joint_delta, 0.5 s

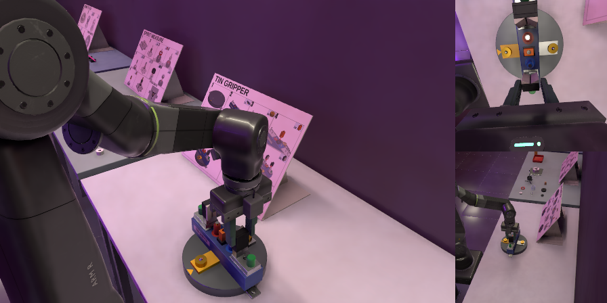R joints -26 12 102 0 66 -62, 403 94 131, 0 0 -100, 100 -4 0, 38. Torso joints 385. Base. Camera 83 -276 613, 53 68 -51, 79 -61 0

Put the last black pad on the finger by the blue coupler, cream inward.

R454422469488500551569 B500500500
